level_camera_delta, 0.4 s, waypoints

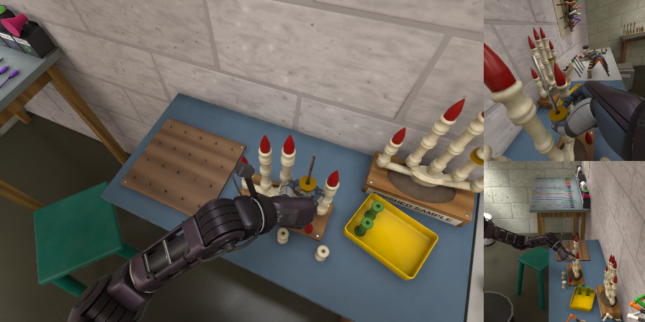R 82 522 244, 33 58 75, 91 0 -40, 15, tips 13 21 104, 13 59 105, 5 38 53, -8 36 47, -19 36 42. Base. Camera 672, -7 86 51, 100 8 0

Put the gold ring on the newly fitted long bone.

R499499500500500500505t500495500i500505500m500499501r500500500l500499501 B500500500
